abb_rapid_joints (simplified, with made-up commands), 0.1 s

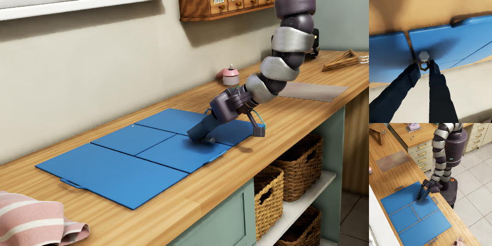R joints -7 23 21 29 7 -21 -9, 668 -174 25, 70 -40 -58, 56 82 11, 25. Torso joints 314. Camera 731 822 418, -4 -94 -34, -99 7 -10
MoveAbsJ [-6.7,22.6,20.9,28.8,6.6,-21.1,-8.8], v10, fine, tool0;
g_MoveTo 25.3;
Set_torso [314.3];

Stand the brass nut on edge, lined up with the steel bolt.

MoveAbsJ [-7.0,22.8,20.9,28.8,6.4,-21.1,-8.4], v40, fine, tool0;
g_MoveTo 19.4;
